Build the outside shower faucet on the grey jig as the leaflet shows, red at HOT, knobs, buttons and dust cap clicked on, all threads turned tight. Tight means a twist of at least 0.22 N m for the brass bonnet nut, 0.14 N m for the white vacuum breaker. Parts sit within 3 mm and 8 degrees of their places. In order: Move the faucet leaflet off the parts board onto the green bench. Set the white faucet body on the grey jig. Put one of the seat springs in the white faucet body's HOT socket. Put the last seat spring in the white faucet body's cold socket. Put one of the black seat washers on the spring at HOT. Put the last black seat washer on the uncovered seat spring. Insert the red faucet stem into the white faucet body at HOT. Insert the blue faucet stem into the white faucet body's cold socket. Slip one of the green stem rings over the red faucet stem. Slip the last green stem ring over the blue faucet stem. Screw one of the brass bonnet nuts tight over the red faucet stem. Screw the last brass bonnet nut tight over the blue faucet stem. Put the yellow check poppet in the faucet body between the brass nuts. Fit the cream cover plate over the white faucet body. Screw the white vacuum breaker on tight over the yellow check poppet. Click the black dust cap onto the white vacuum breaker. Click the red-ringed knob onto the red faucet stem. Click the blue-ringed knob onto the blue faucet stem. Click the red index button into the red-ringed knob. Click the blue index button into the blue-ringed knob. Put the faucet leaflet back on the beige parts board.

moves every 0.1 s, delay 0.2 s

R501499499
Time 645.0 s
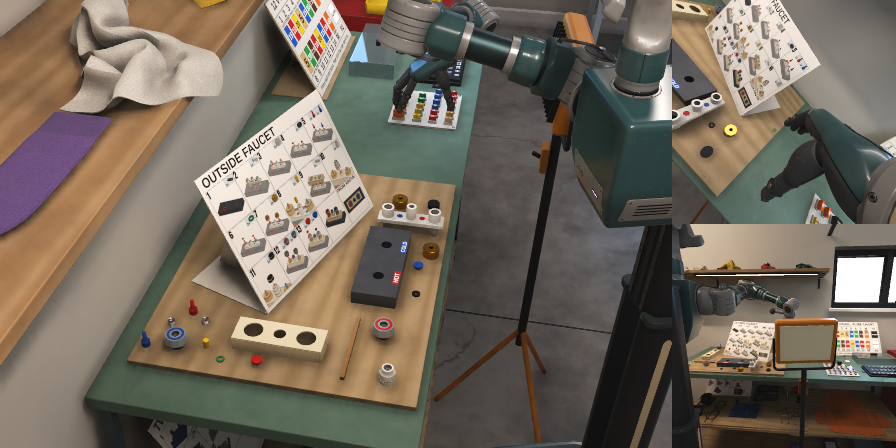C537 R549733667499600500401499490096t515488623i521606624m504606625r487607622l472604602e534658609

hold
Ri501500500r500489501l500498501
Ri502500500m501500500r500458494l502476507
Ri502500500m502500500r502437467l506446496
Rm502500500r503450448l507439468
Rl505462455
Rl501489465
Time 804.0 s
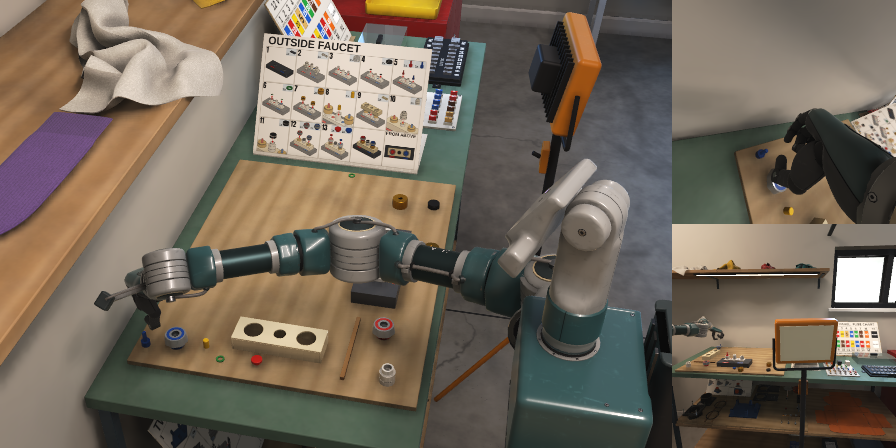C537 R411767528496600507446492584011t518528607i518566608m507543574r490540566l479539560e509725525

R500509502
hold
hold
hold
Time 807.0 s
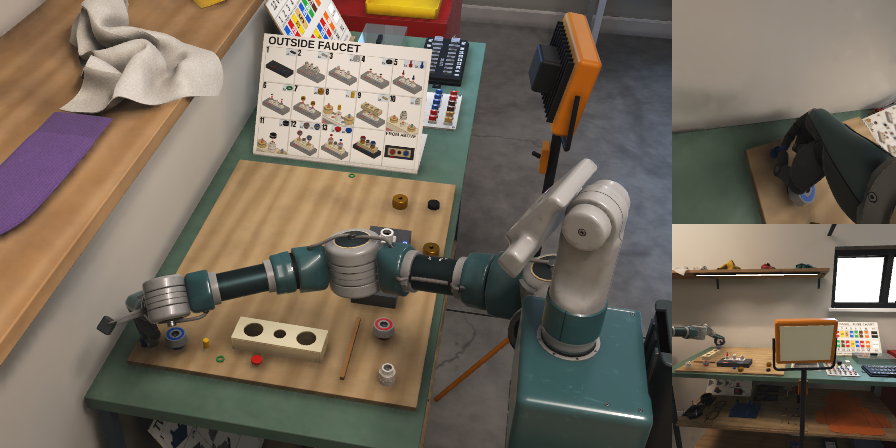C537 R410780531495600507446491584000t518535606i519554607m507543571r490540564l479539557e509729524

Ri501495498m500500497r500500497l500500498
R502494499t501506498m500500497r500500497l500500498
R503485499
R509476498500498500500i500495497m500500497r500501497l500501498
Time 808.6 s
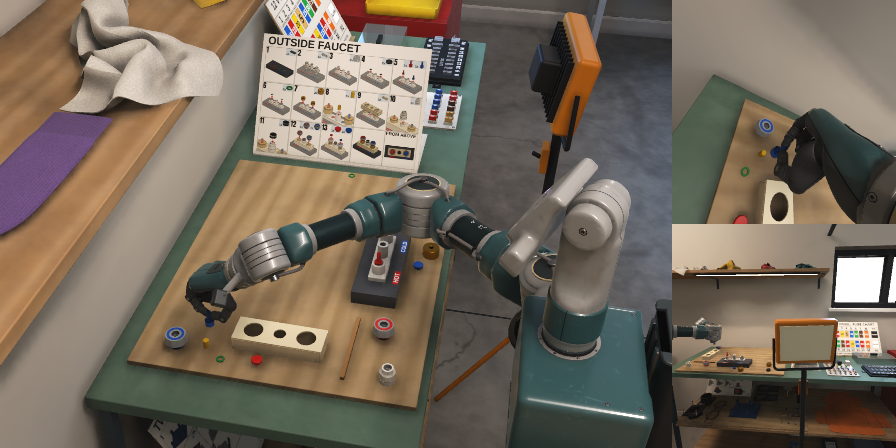C537 R445763528491600504410490542000t518536606i519553608m507545562r490542556l478542551e545722561

R527494496500493499500
R519496497
hold
hold
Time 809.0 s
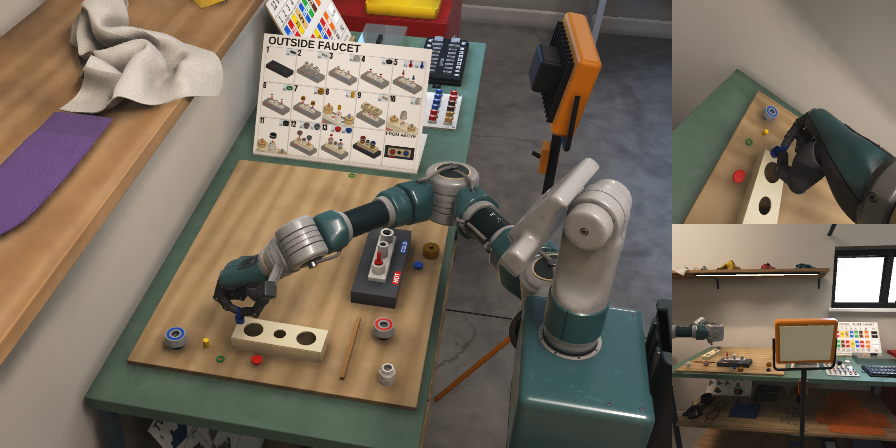C537 R458760527491600503405491529000t518536606i519553608m507545562r490542556l478542551e555721565

hold
R501499498
hold
B500495495
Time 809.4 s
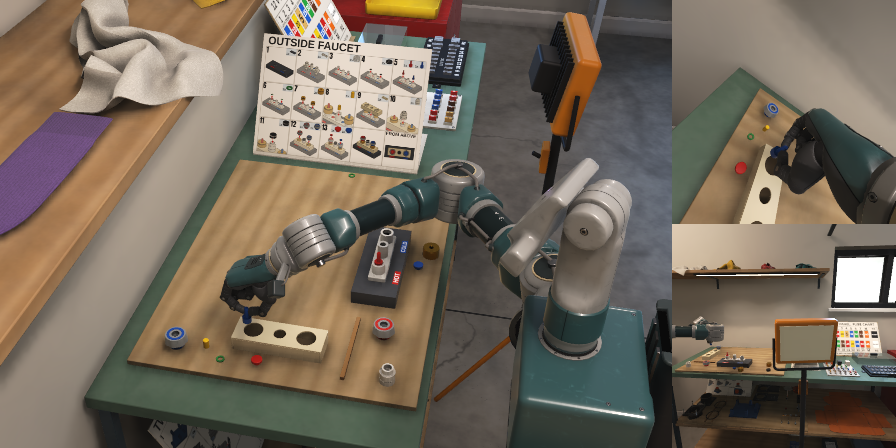C537 R458760527492600503405491529000t518536606i519553608m507545562r490542556l478542551e555721565

B501487488
B501477478
B501468469
B500460462
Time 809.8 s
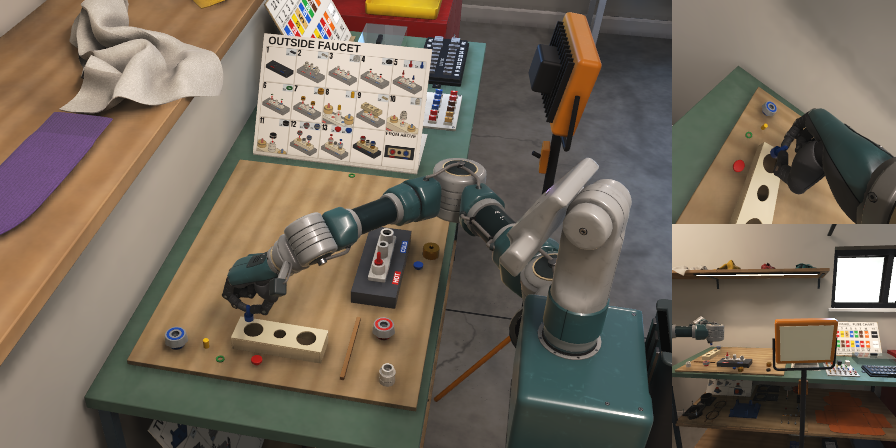C537 R461760531492600504405491531000t518536606i519553608m507545562r490542556l478542551e560721571

B500454456
B500451453
B501449451
B501449452
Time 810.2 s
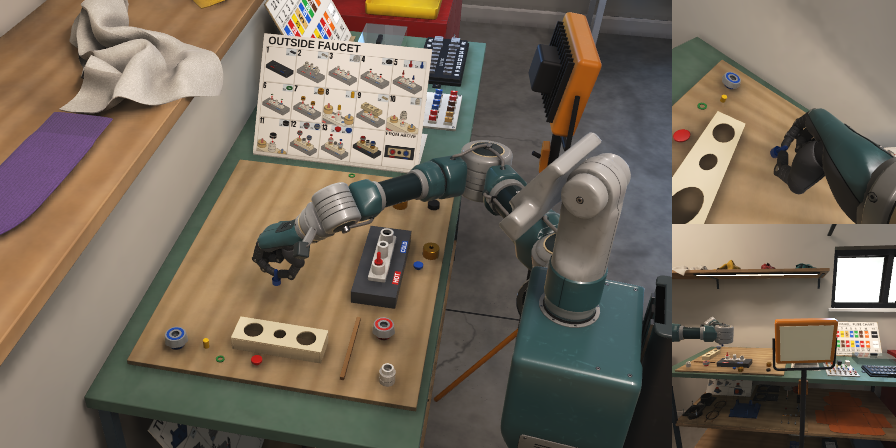C537 R475760562492600504409491542000t518536606i519553608m507545562r490542556l478542551e580721590

B500452454
B500456458
B500462463
B501470470
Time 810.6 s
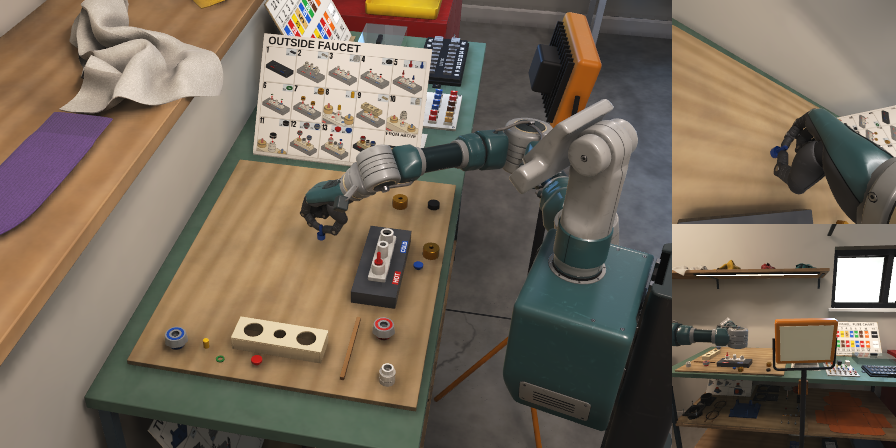C537 R497760595493600505416491553000t518536606i519553608m507545562r490542556l478542551e603721609

B501479479
B501488489
hold
hold
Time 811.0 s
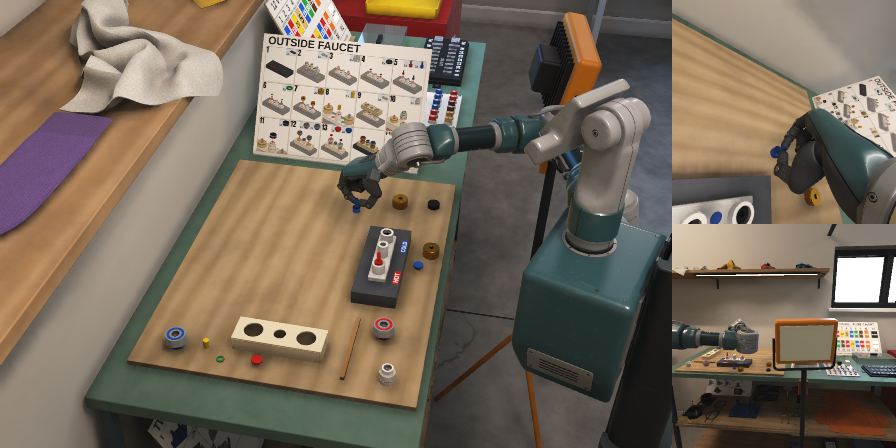C537 R511760613493600505420491560000t518536606i519553608m507545562r490542556l478542551e616721617

hold
hold
hold
R501500500
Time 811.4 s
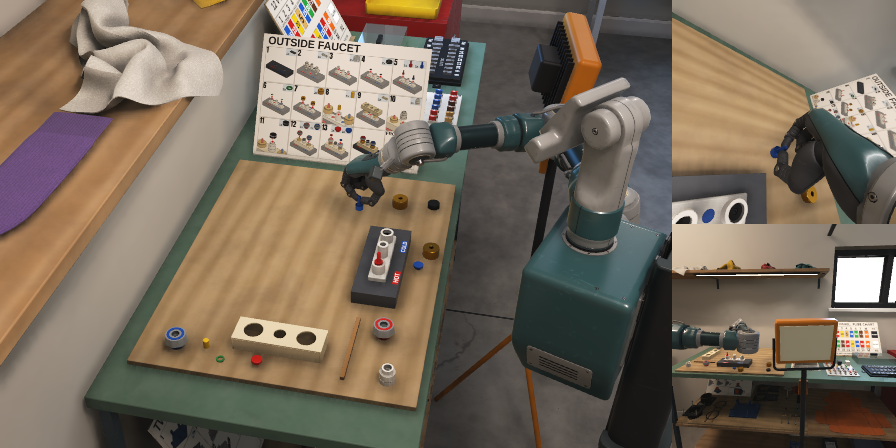C537 R511760613493600506420491560000t518536606i519553608m507545562r490542556l478542551e616721617

hold
hold
hold
R507499491
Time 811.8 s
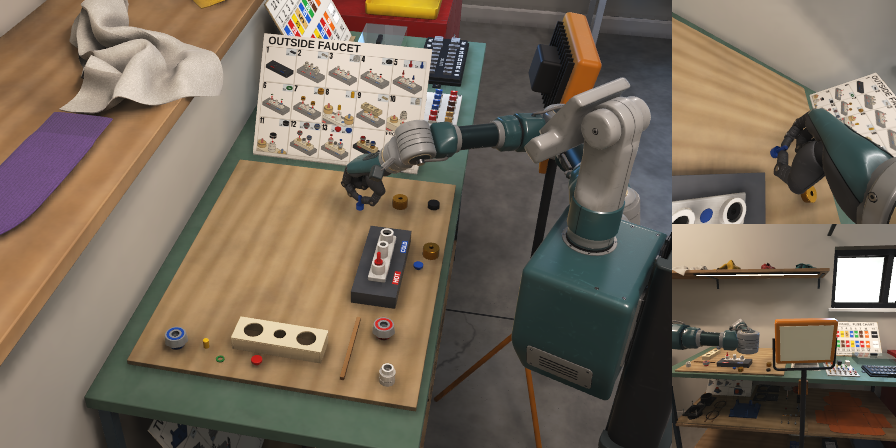C537 R512760613493600506420491560000t518536606i519553608m507545562r490542556l478542551e616721617

R514499483
R521499476500497500500
R523499473500493500500
R522500473500490500500
R518502477500489500500
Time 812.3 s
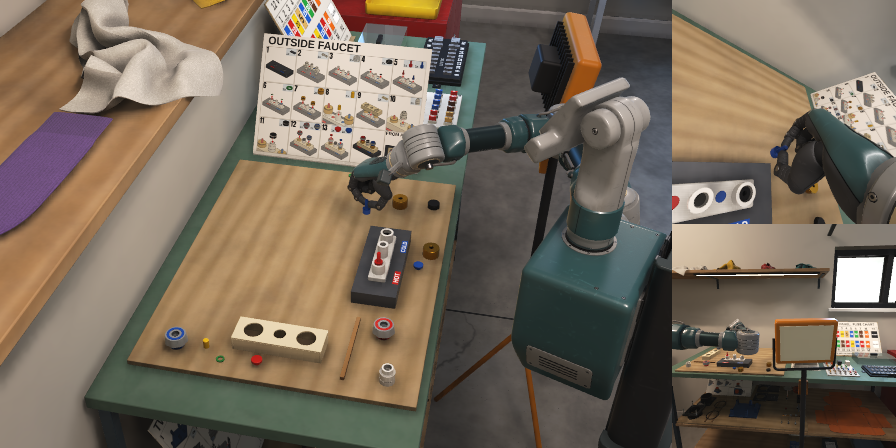C537 R518760607493600505419491558000t518536606i519553608m507545562r490542556l478542551e622720617

R513504483499491500500
R509506488499494499500
R504505493
R501502497500499500500
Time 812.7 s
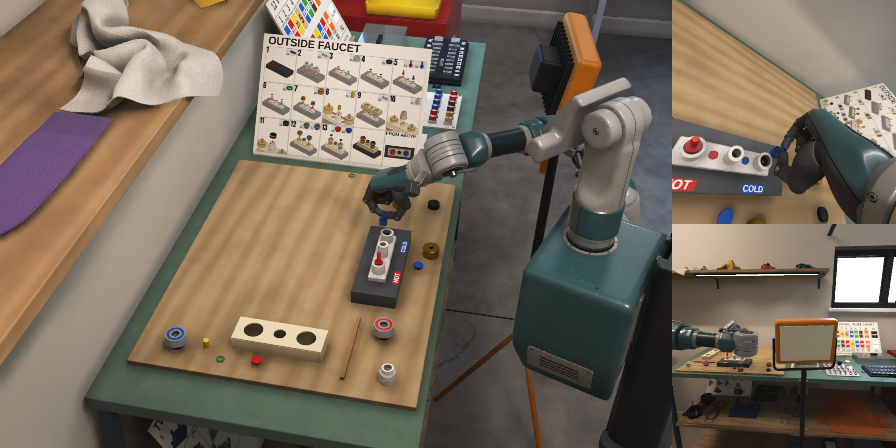C537 R524761599492600504412491546000t518536606i519553608m507545562r490542556l478542551e628720616

hold
hold
hold
hold
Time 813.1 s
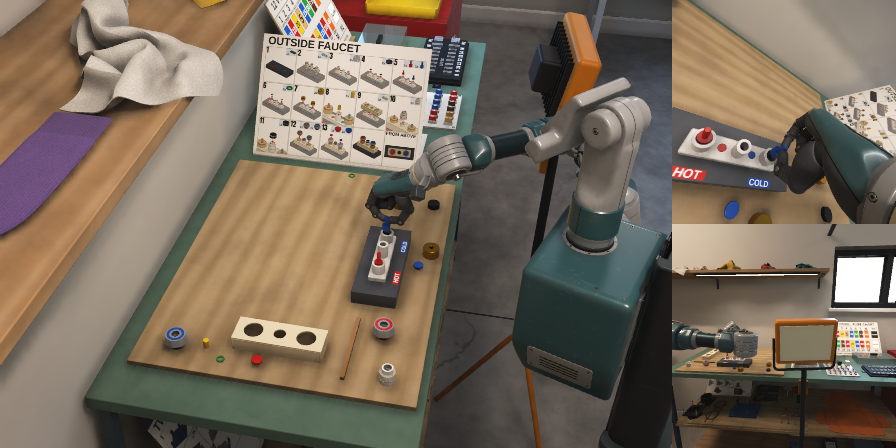C537 R525762598492600504411491545000t518536606i519553608m507545562r490542556l478542551e628720616

hold
hold
hold
R500500498
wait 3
R502500497
R502501497
R502502497
R501503498
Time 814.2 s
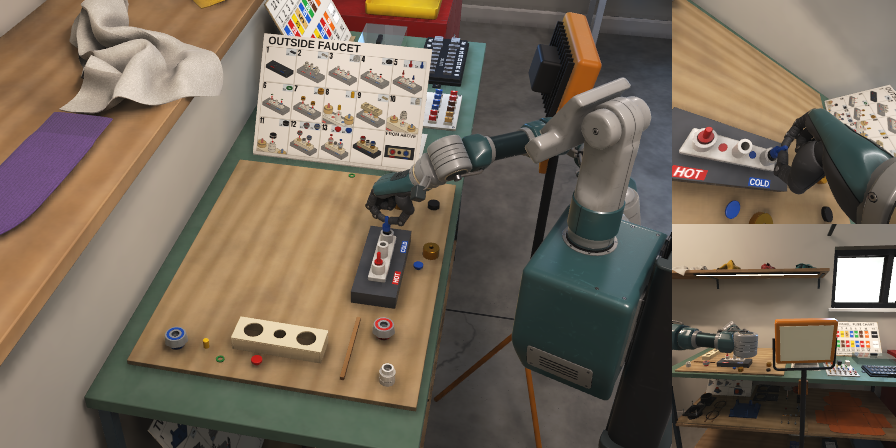C537 R525763598492600504411491545000t518536606i519553608m507545562r490542556l478542551e629720616

R501503498
R500503499
R500503499
R500504498
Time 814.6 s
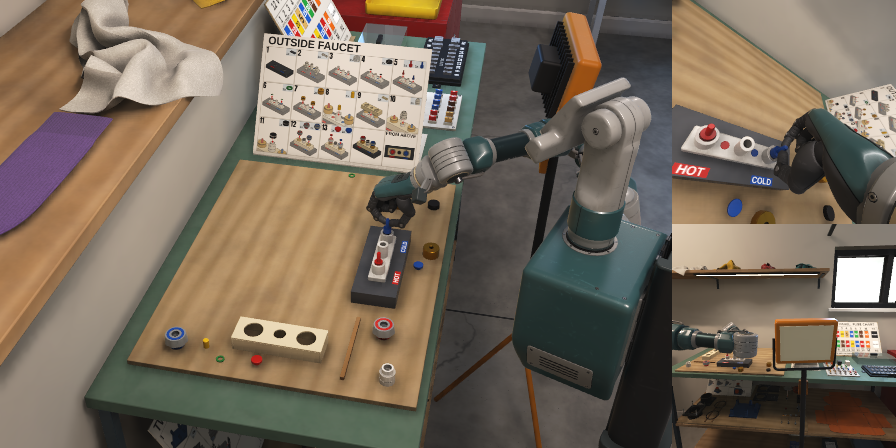C537 R525764598492600504411491545000t518536606i519553608m507545562r490542556l478542551e629720616

R501504498
R501504498
R500504498
R500503498
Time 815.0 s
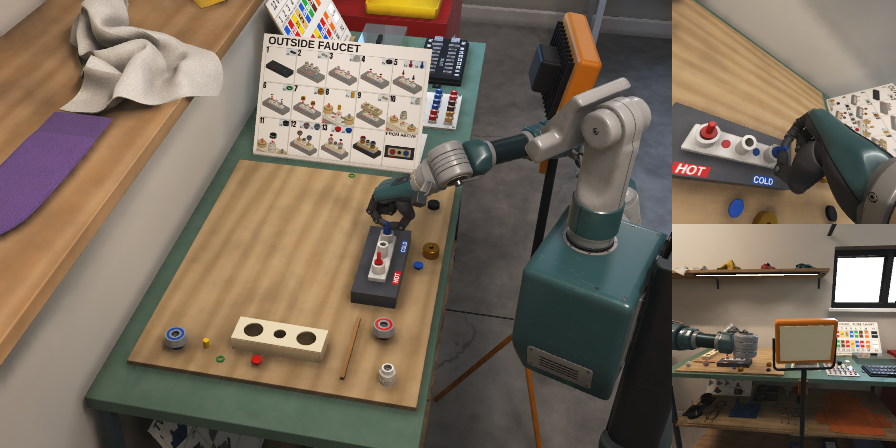C537 R525766598492600504411491545000t518536606i519553608m507545562r490542556l478542551e629721616

hold
R500499498
hold
hold
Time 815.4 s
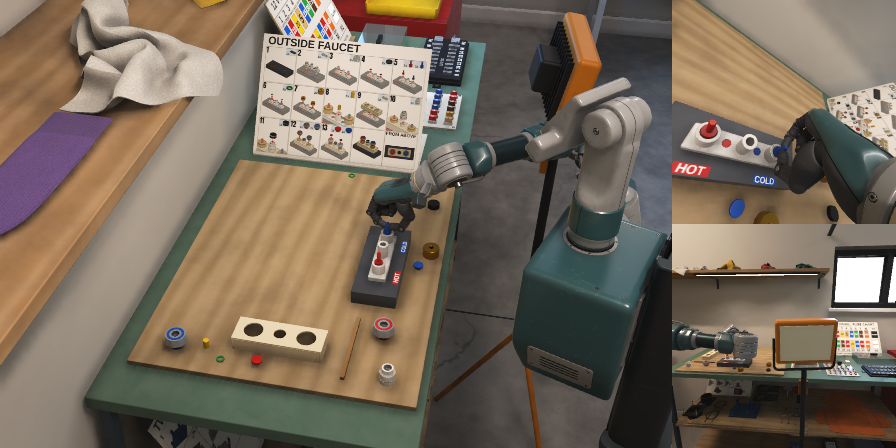C537 R525766598492600504411491545000t518536606i519553608m507545562r490542556l478542551e629721616

hold
hold
hold
Rt501504498i501496497
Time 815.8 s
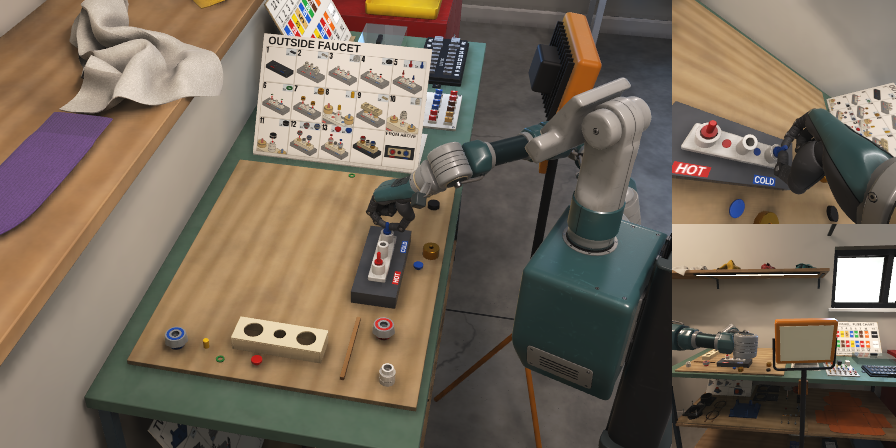C537 R525766598492600504411491545000t518535606i519553608m507545562r490542556l478542551e629721616

Rt500501499i500499499
Rt500499500i500501500
Rt500499500i500501500
Rt500498500i500502500
Rt500497501i499502500
Rt500493500i499509500m500499502r500499502l500499501
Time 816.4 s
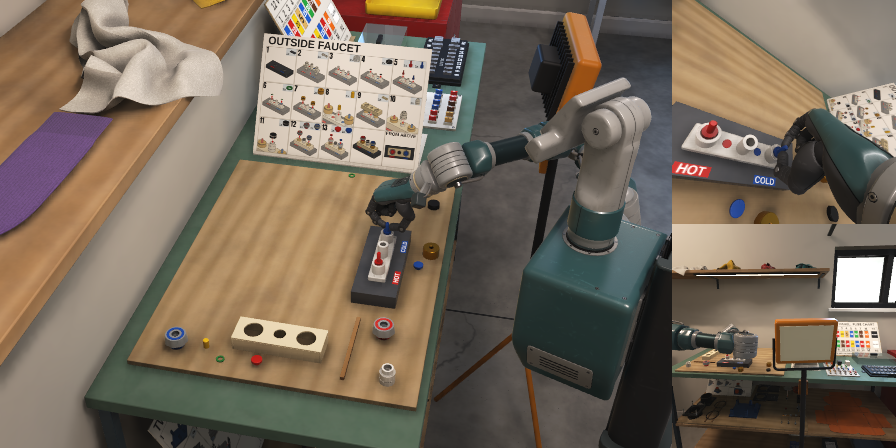C537 R525766597492600504411491545001t517534606i519555608m507545562r490542556l478542551e629721616

Rt500495500m500498507r500499504l501498503
Rt500499500m500499508l501498505
Rt500502500m500499507r500499506
R501498499m499500505
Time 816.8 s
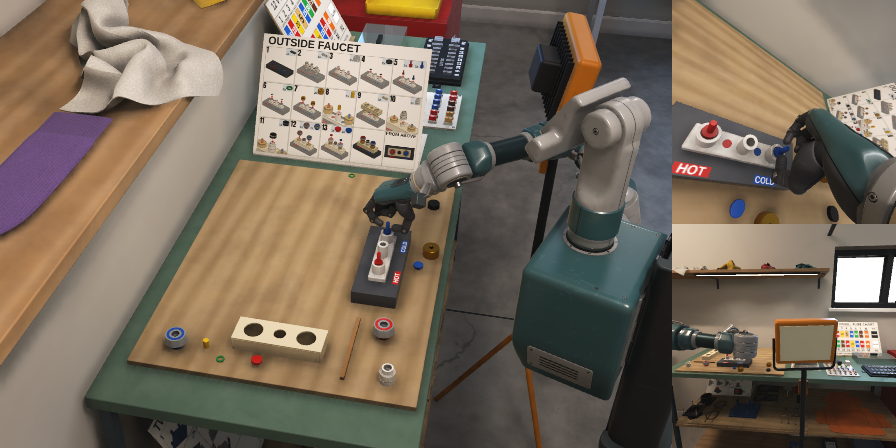C537 R525766597492600504411491545010t517528606i518564608m507543568r490541560l479540554e629721616

R501491499r500499505l500500502
R500482499m500500502r500500502
R500478498r500500502l500500502
R500480498i500499500
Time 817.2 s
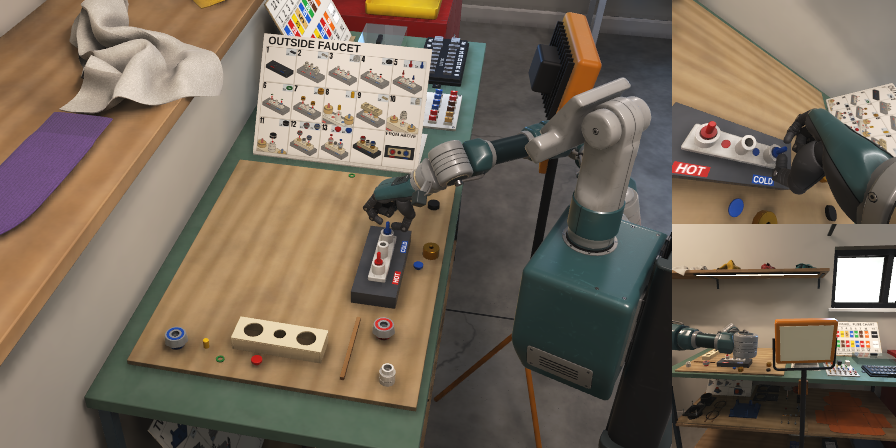C537 R525763598492600504411491545008t517530606i518564608m506543573r490540565l478539557e629720616

R500488498l501500502
hold
R500499499
hold
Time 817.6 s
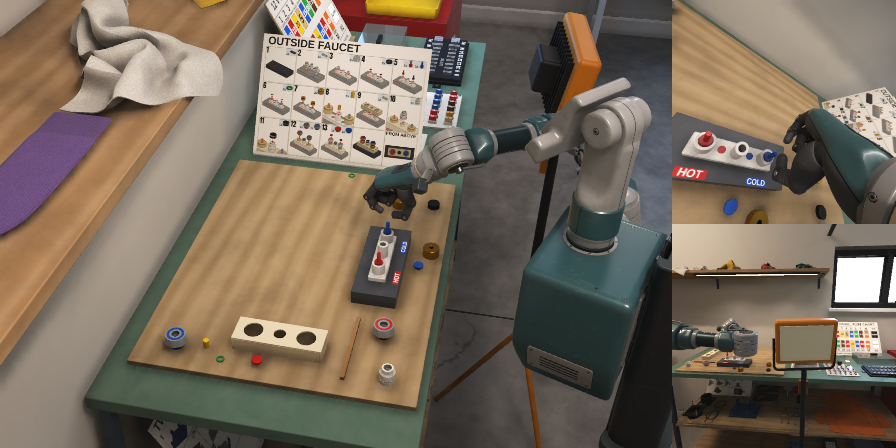C537 R525758597492600504411491545008t517530606i518563608m507543574r490540566l479539559e628719616

hold
R500500500t500499500i500501500
R498500508t500496500i499504500
R497500519
R495499531
R494499539
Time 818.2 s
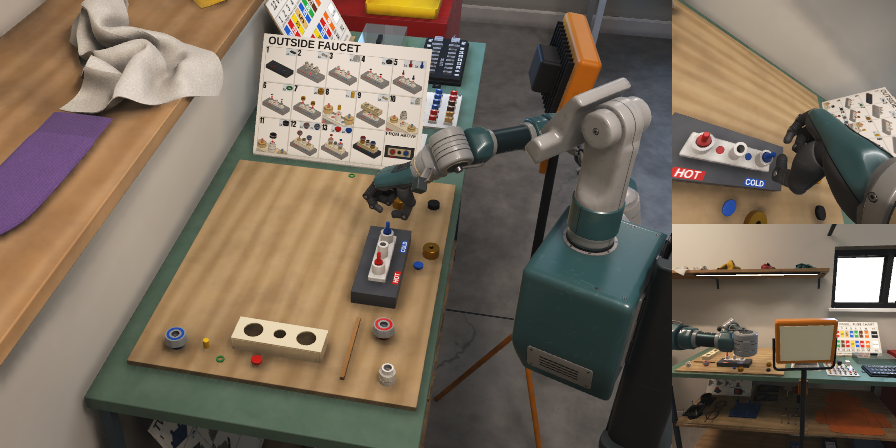C537 R525758600492600504411491545011t517528606i517566608m507543574r490540566l479539559e629719616

R492500547
R491500552
R490500555500502499500
R490499555500505499500
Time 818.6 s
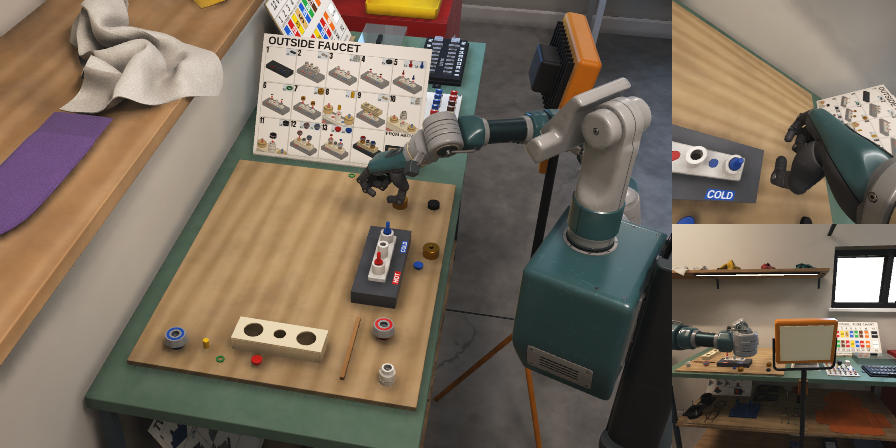C537 R522758617492600504411491545014t517527606i517567608m507543574r490540566l479539559e630719616

R489499555500510499500
R490499555500514499500
R490500554500517498500
R490503553499518498500
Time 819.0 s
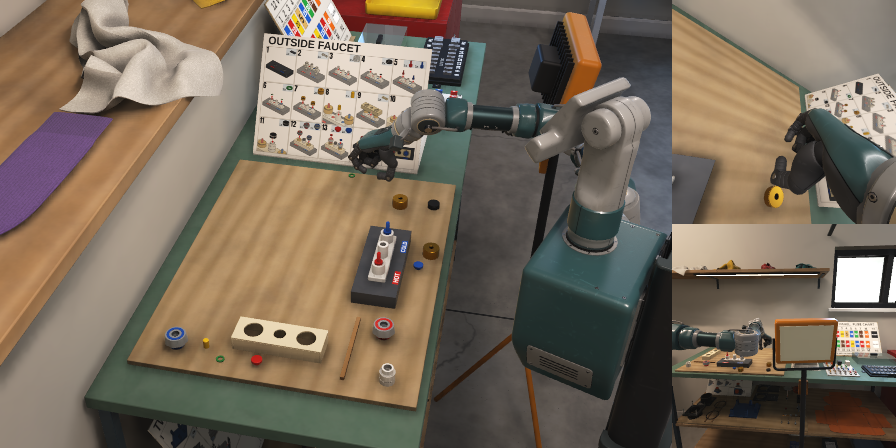C537 R517758640494600503416493553014t517527606i517567608m507543574r490540566l479539559e622719617

R490511549499517498500
R490519543500516498500
R492526532500514498500
R493530521500513499500
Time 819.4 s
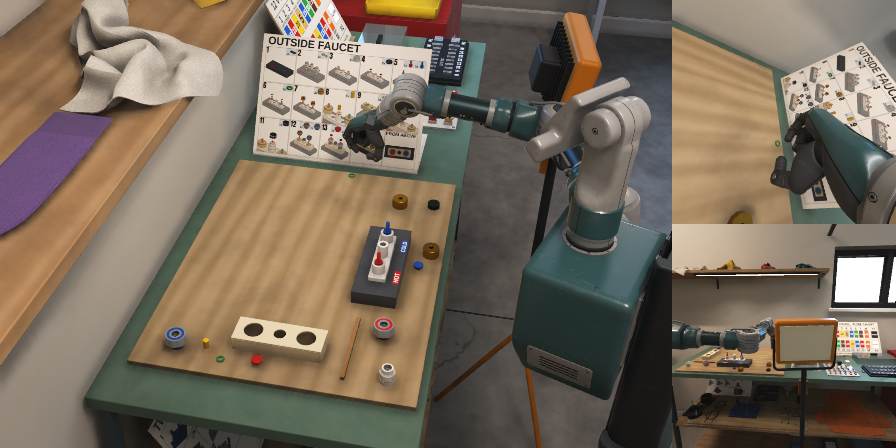C537 R513761661498600501430498571014t517527606i517567608m507543574r490540566l479539559e609721617

R495530513500510499500
R496527507500507500500
R497521504500505500500
R498516502501504500500
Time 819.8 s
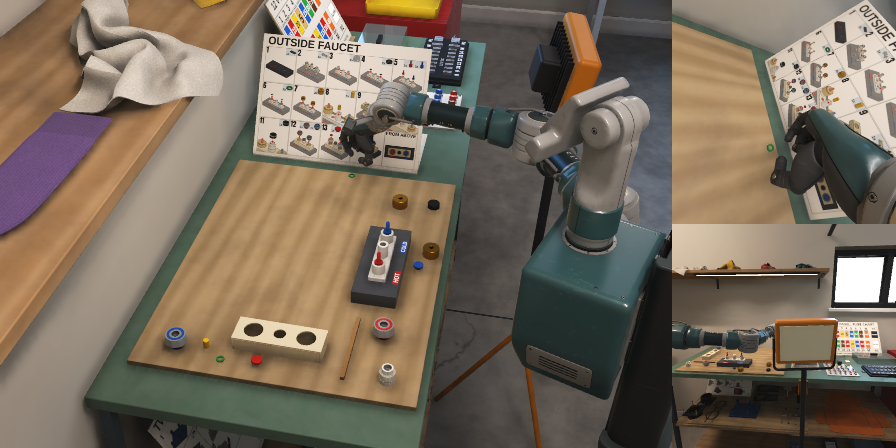C537 R510773670500600500442500581014t517527606i517567608m507543574r490540566l479539559e601725616

R499509500
hold
hold
hold
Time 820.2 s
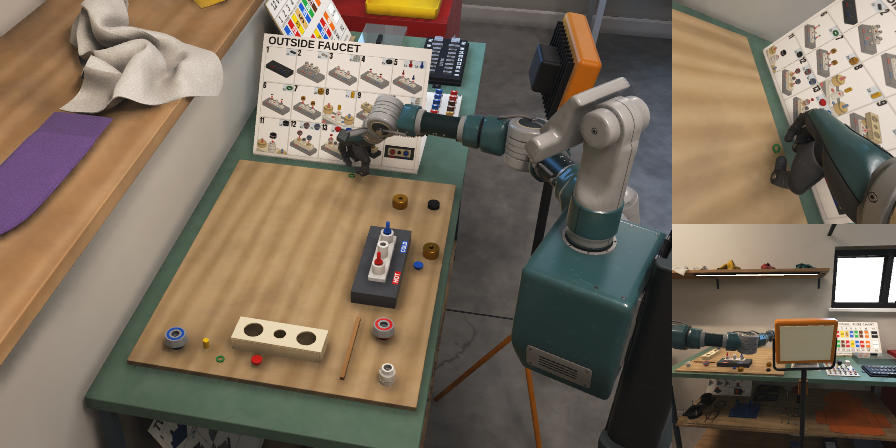C537 R509779672500600500446500584014t517527606i517567608m507543574r490540566l479539559e599727615

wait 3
R499500499
R498502501
R497504501
R498504501
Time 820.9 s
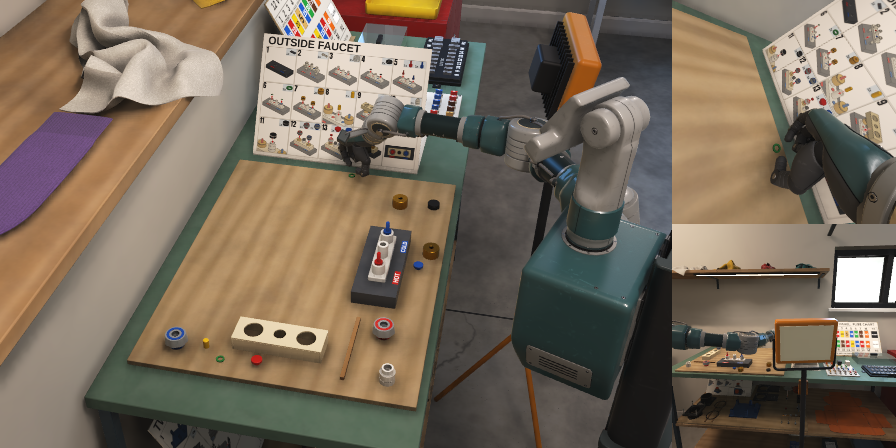C537 R509779672500600500446500584014t517527606i517567608m507543574r490540566l479539559e598727615

R498504501
R499504501
R499504500
R499504499
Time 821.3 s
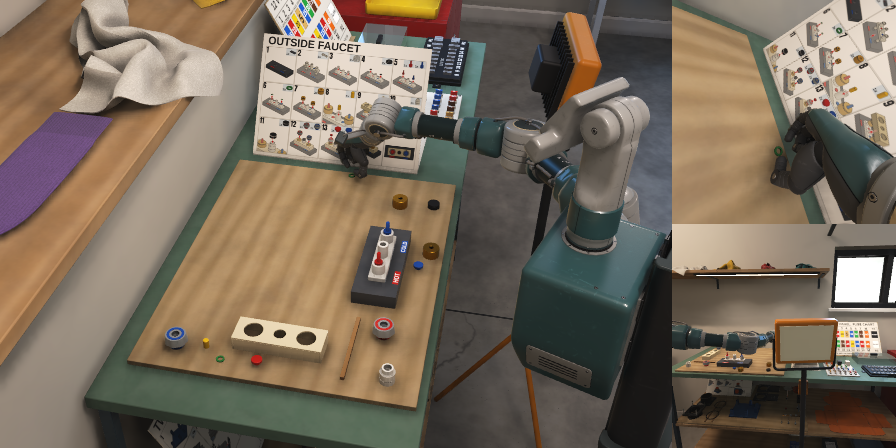C537 R508781673500600500446500584014t517527606i517567608m507543574r490540566l479539559e596727614

R499505499
R500505499
R500505499
R501504498
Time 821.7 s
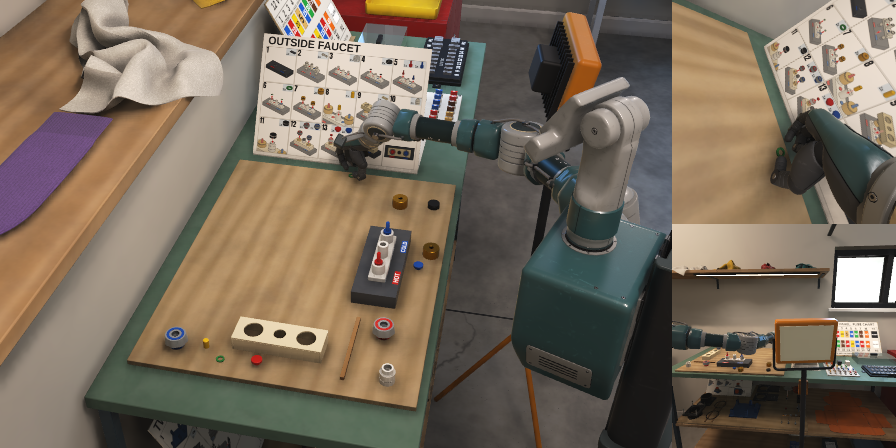C537 R507783673500600500446500584014t517527606i517567608m507543574r490540566l479539559e595728614

R501503498
R501503498
R500499498
hold
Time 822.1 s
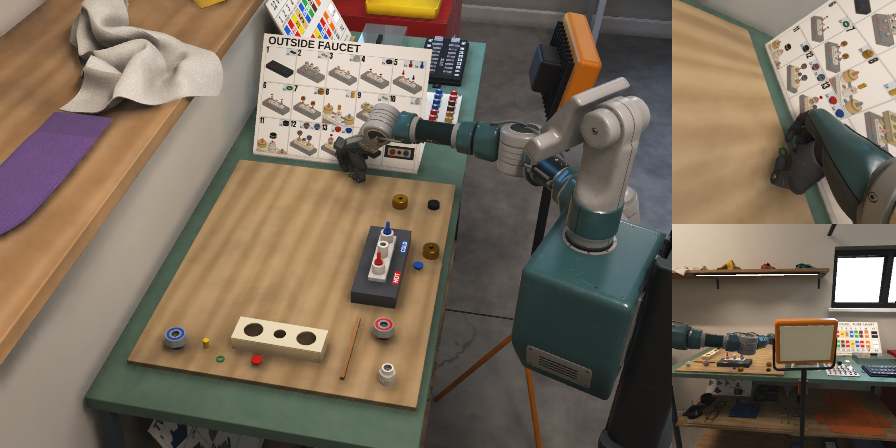C537 R507785674500600500446499584014t517527606i517567607m507543574r490540566l479539559e595729614

hold
R501499498
hold
hold
Rt500504500i500496500
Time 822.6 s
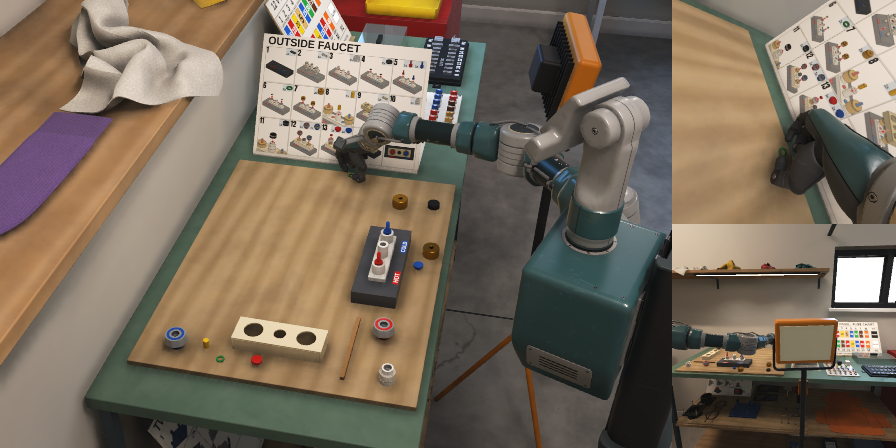C537 R507785674500600500446500584014t517527606i517567608m507543574r490540566l479539559e595729614

Rt500505500i501495500
Ri501495500
Ri501495500
Rt500501500i500495500
Rt500501500i500495500
Rt500503500i500495500
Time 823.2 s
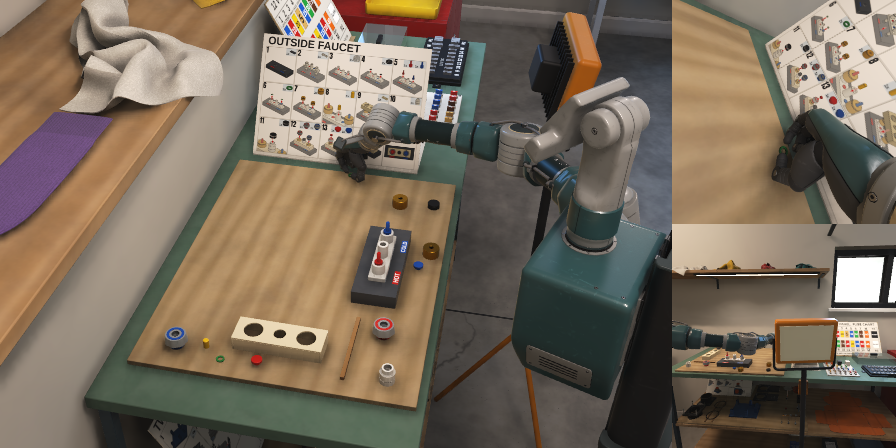C537 R507785674500600500446500584006t517532606i518561608m507543574r490540566l479539559e595729614

Rt500504500i500498500
Rt500500499i500500499r500500499
Ri500500499m500500499l500500499
Rt500500499i500498499r500500498
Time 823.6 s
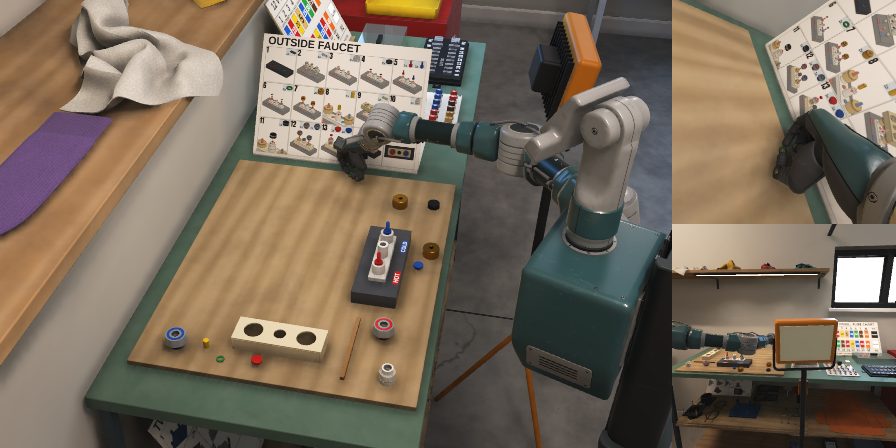C537 R507784674500600500446500584002t517533607i518558608m507543574r490540566l479539559e595729614

hold
Rm500500499l500500499
hold
Ri500499500
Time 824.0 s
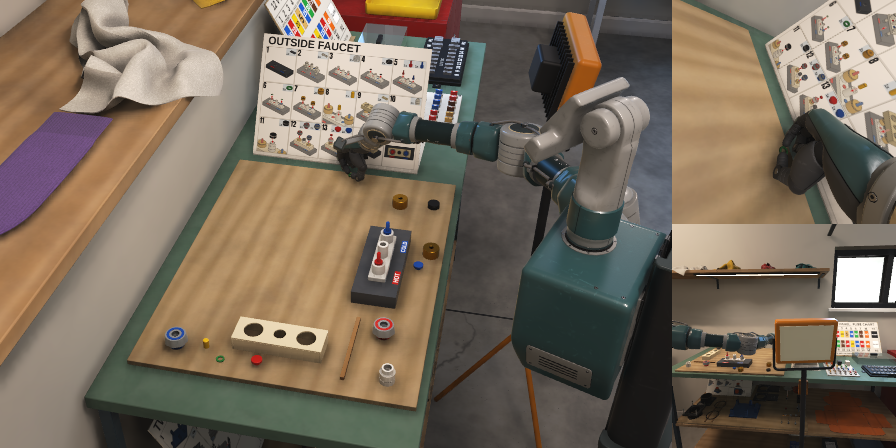C537 R507785674500600500446500584003t517533606i518558608m507543573r490540564l479539558e595729614

hold
R498495494500499500500
R494489488500497500500
R489483479500494500500
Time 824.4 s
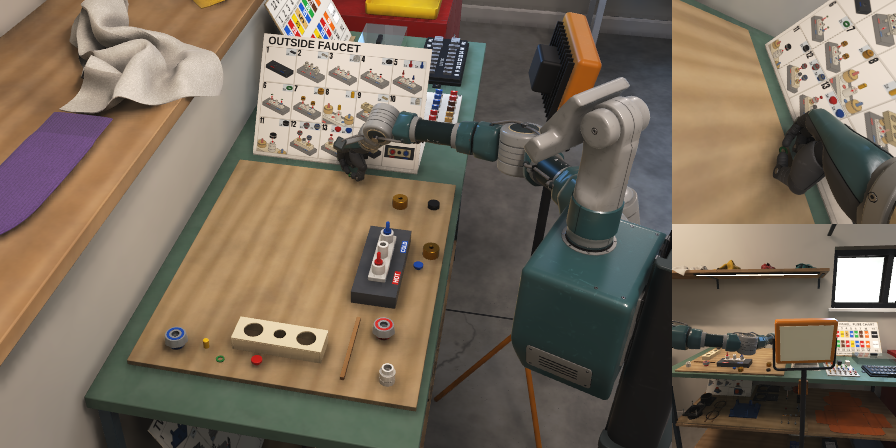C537 R507785673500600500446500584002t517533606i518557608m507543572r490540564l478539558e595729614

R484481471500492500500
R480480463500490500500
R477478458500488500500
R480478454499485500500
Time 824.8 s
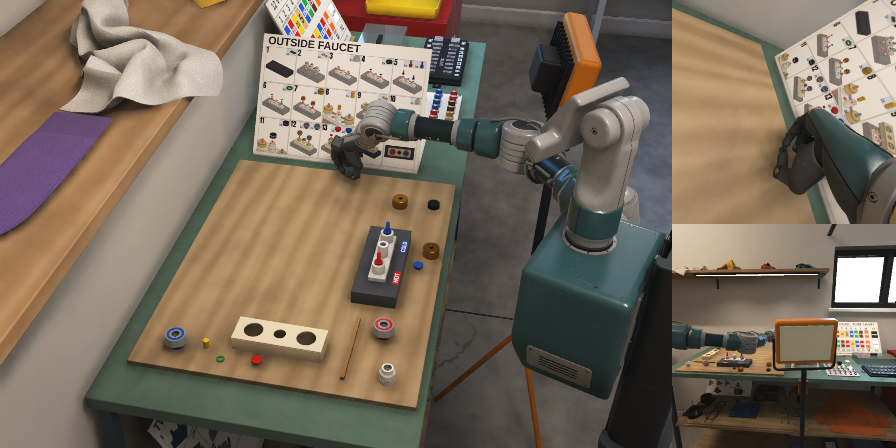C537 R502778665500600500438500579002t517533606i518557608m507543572r490540564l478539558e596726614

R484480450499484500500
R491482448499483500500
R496485446499482500500
R503487446499482500500
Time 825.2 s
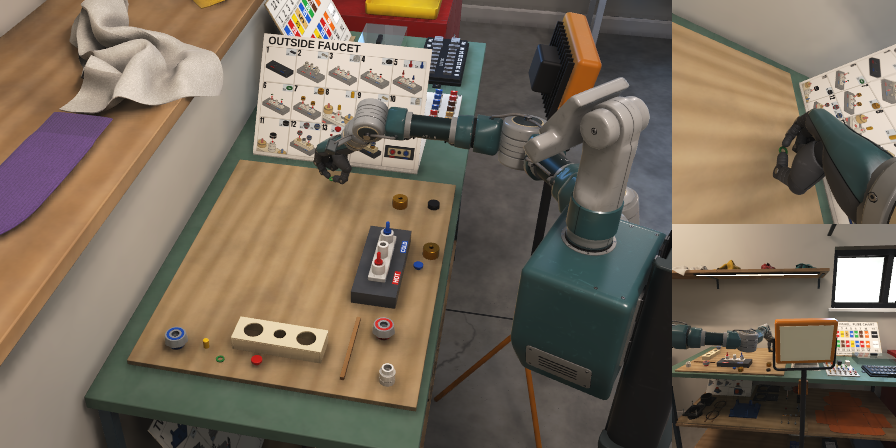C537 R495770646500600500424500565002t517533606i518557608m507543572r490540564l478539558e597724615

R507490445499482500500
R510491445500482500500
R511491444499482500500
R512491445499482499500
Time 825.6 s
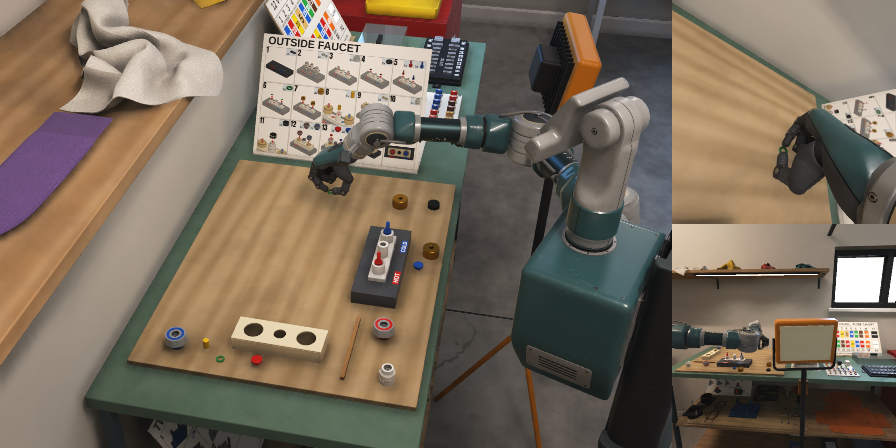C537 R496765625500600500410500544002t517533606i518557608m507543572r490540564l478539558e603723616

R514491446499482499500
R517491447499483500500
R520491448499484500500
R524491452499486500500
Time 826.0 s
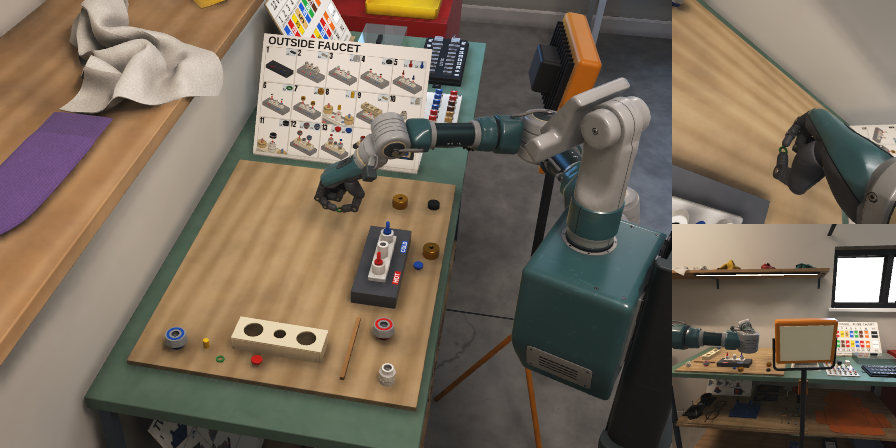C537 R502762603500600500402500520002t517533606i518557608m507543572r490540564l478539558e607723617

R525491456499487499500
R525492462500490499500
R522494466500492500500
R519497471499495500500
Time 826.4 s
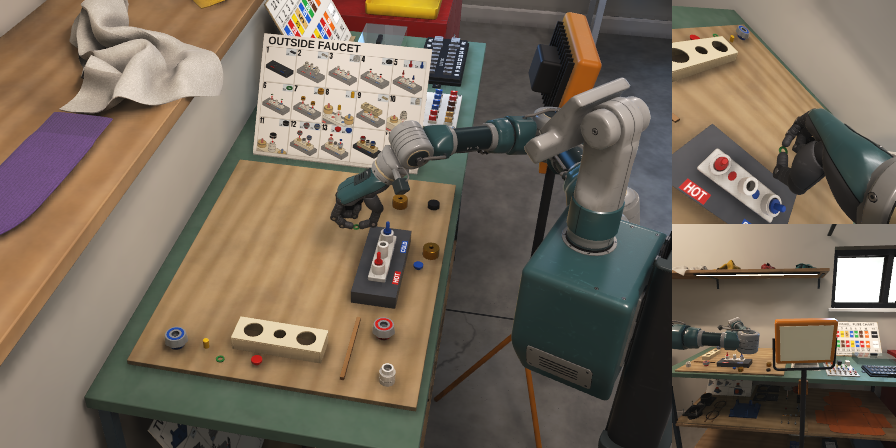C537 R511759585500600500400500501002t517533606i518557608m507543572r490540564l478539558e612722617

R516500474
R511504481
R505509488
R501509494
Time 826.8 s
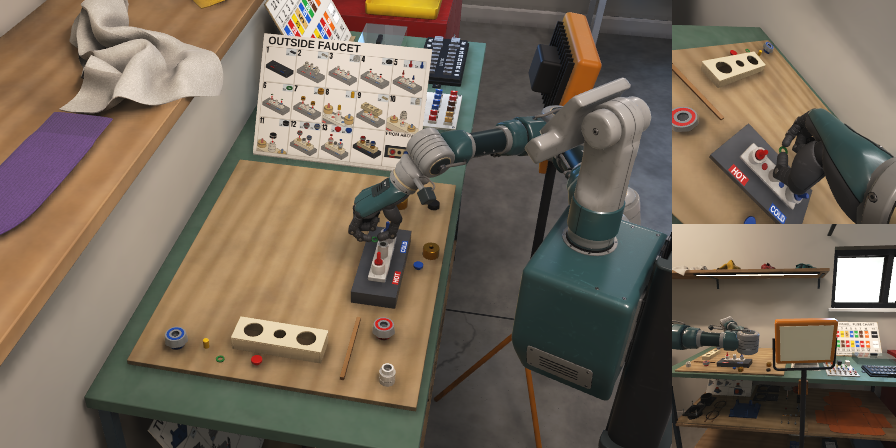C537 R519758574500600500400500495002t517533606i518557608m507543572r490540564l478539558e614722617

hold
hold
hold
hold
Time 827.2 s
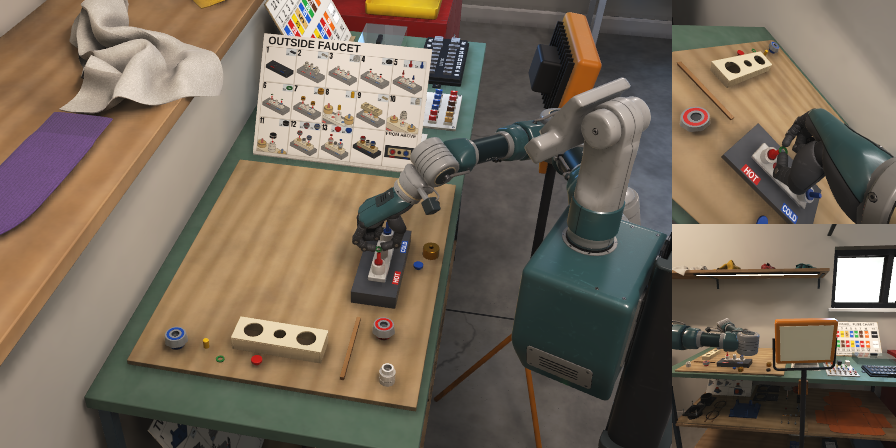C537 R520761572500600499400500495002t517533606i518557608m507543572r490540564l478539558e614723617

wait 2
R501500498
R502501497
R502502497
R501502497
R500502498
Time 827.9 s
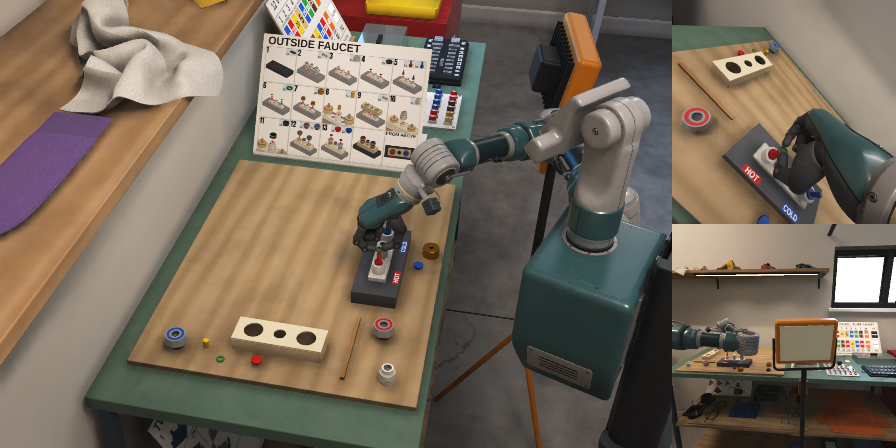C537 R520761572500600499400500495002t517533606i518557608m507543572r490540564l478539558e614723617

R500502499
hold
R500501499
R500501499
